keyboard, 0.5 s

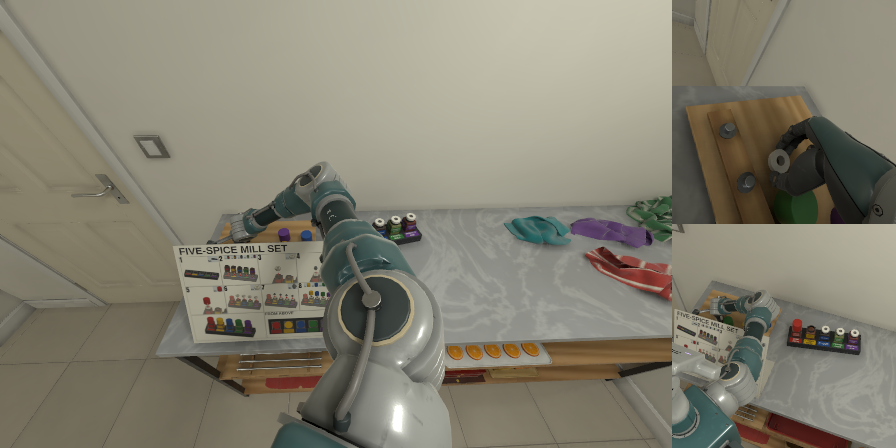R -353 679 541, 1 100 0, -63 1 78, 31, tips 15 23 125, 24 69 126, 6 68 125, -10 40 66, -22 39 59. Base. Head -70 45. Camera 710, 0 71 71, 100 0 0

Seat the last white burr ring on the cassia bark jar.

> r3 x17 thumb 1 11 -3 index -1 -5 -2 middle 1 -5 -2 ring 0 0 -5 little 1 0 -3
